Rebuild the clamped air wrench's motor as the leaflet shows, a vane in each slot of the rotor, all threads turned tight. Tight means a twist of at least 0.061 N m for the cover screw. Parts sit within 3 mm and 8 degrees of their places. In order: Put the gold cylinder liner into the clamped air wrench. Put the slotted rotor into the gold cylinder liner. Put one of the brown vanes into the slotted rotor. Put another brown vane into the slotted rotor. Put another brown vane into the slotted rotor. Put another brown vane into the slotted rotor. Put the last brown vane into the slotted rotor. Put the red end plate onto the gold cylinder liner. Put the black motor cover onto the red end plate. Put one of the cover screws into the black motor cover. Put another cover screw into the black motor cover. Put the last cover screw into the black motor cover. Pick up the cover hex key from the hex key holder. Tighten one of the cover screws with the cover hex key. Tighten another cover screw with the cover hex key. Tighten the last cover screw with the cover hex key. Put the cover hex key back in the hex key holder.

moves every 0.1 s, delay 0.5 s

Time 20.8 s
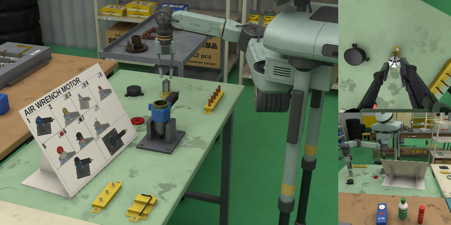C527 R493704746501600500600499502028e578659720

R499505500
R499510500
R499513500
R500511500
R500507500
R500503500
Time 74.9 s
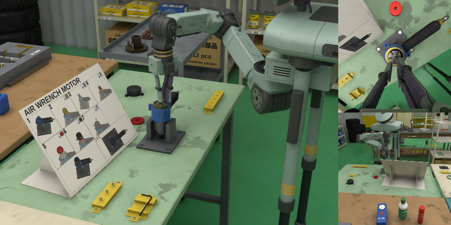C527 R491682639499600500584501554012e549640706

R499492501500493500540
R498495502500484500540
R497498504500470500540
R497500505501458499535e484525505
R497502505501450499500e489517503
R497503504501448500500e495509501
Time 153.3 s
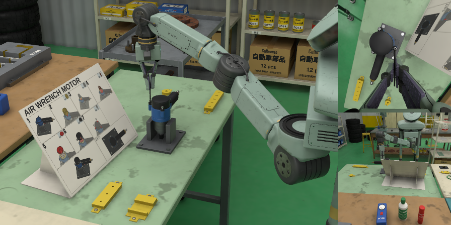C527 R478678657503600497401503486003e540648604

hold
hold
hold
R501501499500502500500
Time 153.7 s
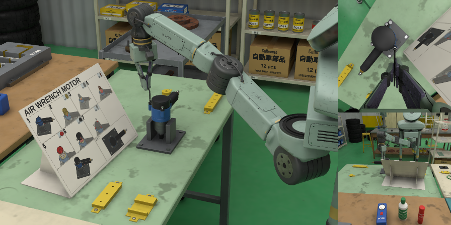C527 R475678656504600499406504465003e538648603

R502501498501504500500
R503502499500505500500
R503501500500506500500
R502502501499507500500
R502502501500508500500
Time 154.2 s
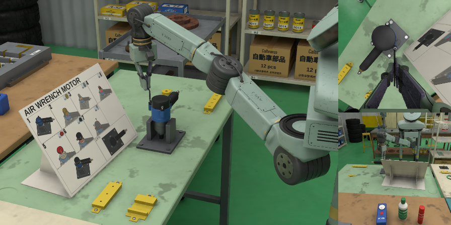C527 R475678656504600499406503465003e538648603

R503502500500508500500
R503502500500507500500
R502501500500505500500
R501501500500503500500
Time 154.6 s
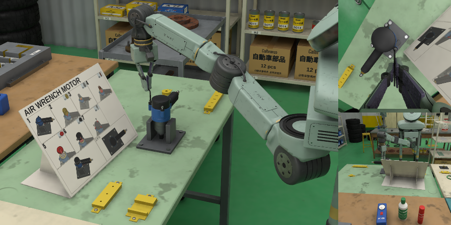C527 R476678656504600499404504473003e541649604

hold
hold
R503500500500510499500
R507500500500522499500
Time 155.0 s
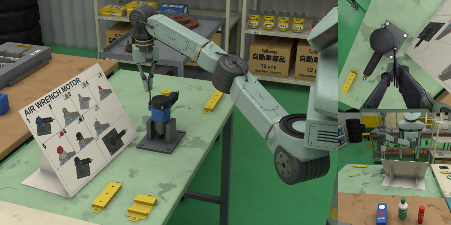C527 R477679656504600498401503483003e543649606

R512500499500536500500
R516500497500547501500
R517501494499555500500
R516500490499559499500
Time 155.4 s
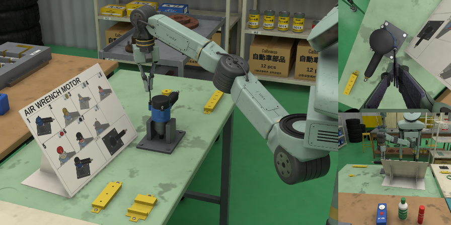C527 R478679656504600498401504489003e543649606

R514500486499561499500
R512500482500561500500
R508500481499561500500
R503500480498562500500
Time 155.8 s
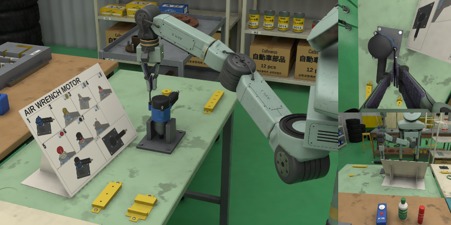C527 R483679655502600497408503539003e554649610

R498500480498562499500
R494500480499561500500
R490500482499561500500
R486500485499561500500
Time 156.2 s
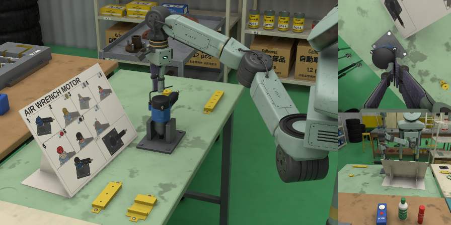C527 R488679650498600497469502595003e567648613

R483500488499560500500
R482501492499560501500
R480501496500560501500e484496495
R480501500500561501500e479501496
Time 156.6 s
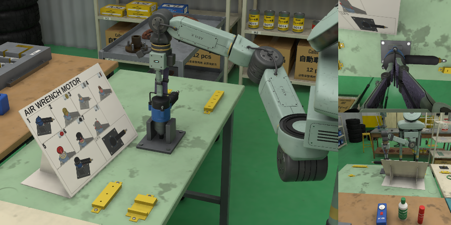C527 R487679641496600499562503578003e571644612

R480501505500561500500
R482501509500561501500
R484501513500561501500
R487501516500561501500
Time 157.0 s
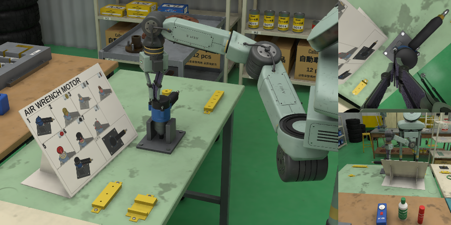C527 R480679637497600502600503505003e565640610

R491501519500562501500
R495501520501560500500
R499501518501553500500
R501501515501544500500
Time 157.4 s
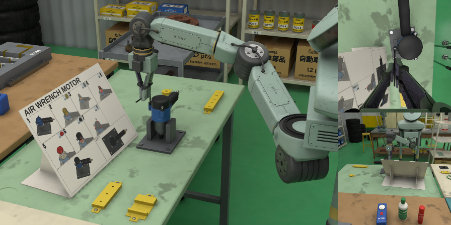C527 R473679639499600504576503435003e554639606

R502501510501529500500e494498495
R501502505501517499500e495489490
R502501503501511500500e496480487
R502501503500507500500
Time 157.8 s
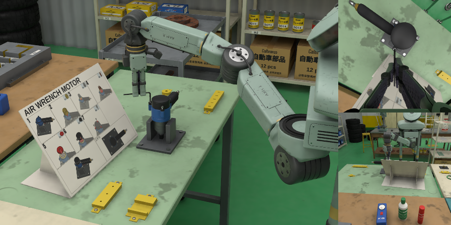C527 R469679646503600502500502400003e543641602

hold
hold
hold
R500499499501496500500
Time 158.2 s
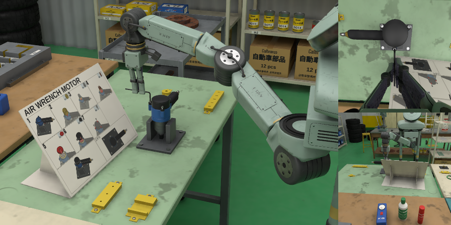C527 R470679650503600502461503408003e540637598

R500498498500492500500
R499496497500487500500
R499496495500482500500
R498497491501471500500
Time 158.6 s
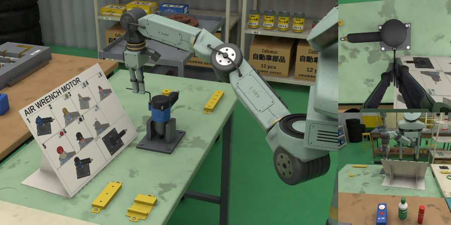C527 R470679650503600502459503409003e540637598

R498499486500460500500e516497507
R500500483500451500500e522504515
R503501482500446500500e526511519
R508500482500442500500e528513520
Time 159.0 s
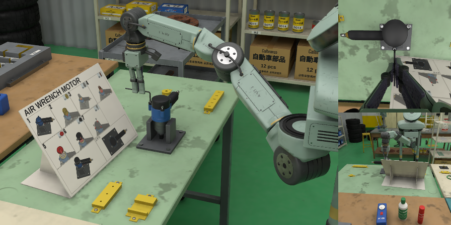C527 R470678649503600502471503404003e541636598

R513499484499441500500e528510517
R516499487499441500500e528506513
R518500490499442500500
R520501493500441500500
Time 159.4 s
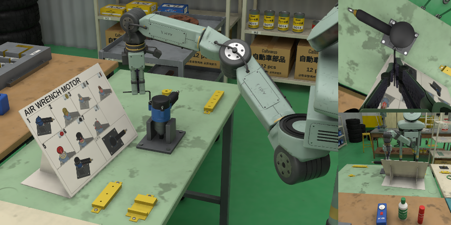C527 R469678644501600504529504404003e549636602

R521501498500441500500
R520500503499442499500
R518500507499443499500
R517501511500443500500
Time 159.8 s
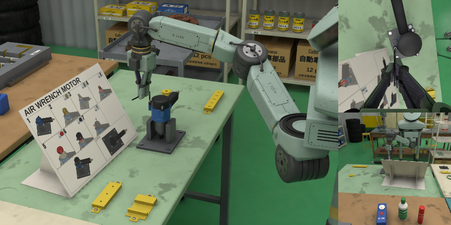C527 R475678637497600504590504457003e561639608

R515501514500442500500e507507504
R512500516500442500500
R508500518500442500500
R503501520501442500500
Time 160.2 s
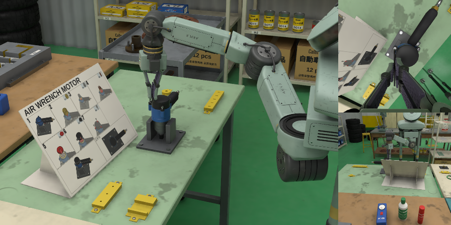C527 R483678637495600500592504538003e569643612

R500501521501441500500
R495500520501440500500
R491500518501442500500
R487500516501441500500
